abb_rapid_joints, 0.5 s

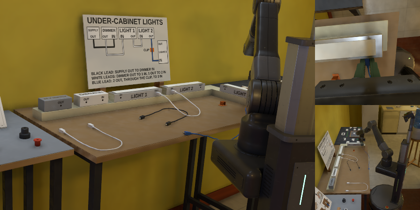R joints 21 51 67 1 63 41, 592 -269 63, -1 1 -100, -88 -48 0, 11. Torso joints 460. Base. Camera -1132 701 487, 93 -26 -25, -25 -97 8
MoveAbsJ [20.8,50.7,67.4,0.5,62.6,40.6], vmax, fine, tool0;
g_MoveTo 10.8;
Set_torso [459.8];
Set_base [0.0,0.0,0.0];

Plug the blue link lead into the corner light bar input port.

MoveAbsJ [20.5,50.2,68.2,0.0,61.5,41.1], vmax, fine, tool0;
g_MoveTo 0.0;
Set_base [0.1,-0.1,0.0];
